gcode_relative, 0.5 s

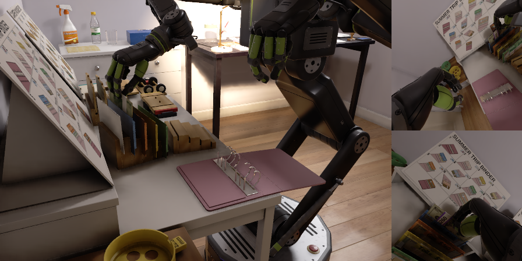R 571 78 172, 36 -3 -93, 92 18 35, 0, tips 16 46 122, 21 58 126, 4 58 125, -10 40 66, -21 39 59. L 366 372 265, 0 0 -100, -100 0 0, 11, tips 15 -34 124, 24 -60 125, 6 -61 125, -10 -40 66, -22 -39 59. Base. Camera 752 850 418, -40 -82 -41, -90 44 0

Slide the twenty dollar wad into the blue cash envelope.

T1 G91 G1 X3.4 Y-4.0 Z-23.5 A3.5 B2.9 C0.1 S0.0
T2 G91 G1 X0.0 Y0.0 Z0.0 A0.0 B0.0 C0.0 S11.2
